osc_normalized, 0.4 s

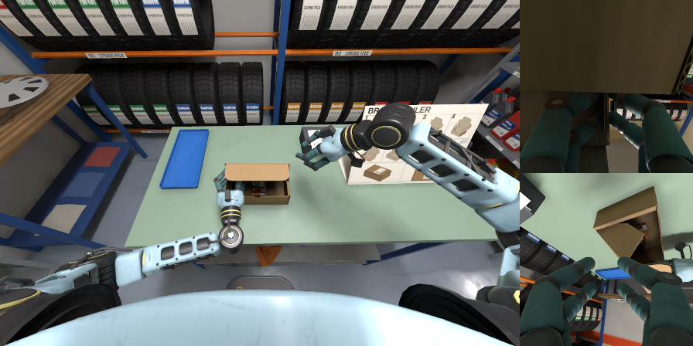R 471 -141 1099, 38 49 -78, -87 47 -13, 25, tips 18 -21 131, 19 21 131, -19 21 131, -19 -21 131. L 465 101 999, 99 11 -1, -11 99 -8, 0, tips 18 7 130, 19 -6 129, -19 -4 130, -19 9 128. Base. Head 0 55. Camera 125 -1 1491, 57 0 -82, 0 -100 0

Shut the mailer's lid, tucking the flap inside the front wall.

[-0.079, 0.652, 0.044, -0.047, -0.088, 0.454, 0.54, 0.000, 0.000, 0.000, 0.000, 0.000, 0.000, 0.000, 0.000, 0.000, 0.000, 0.000, 0.000, 0.001, 0.002, -0.001, 0.000, 0.000, 0.000, 1.00, 0.000, 0.000, 0.000, 0.000, 0.000, 0.000, 0.000, 0.000, 0.000, 0.000, 0.000, 0.000, 0.000, 0.000, 0.000, 0.000, 0.000]
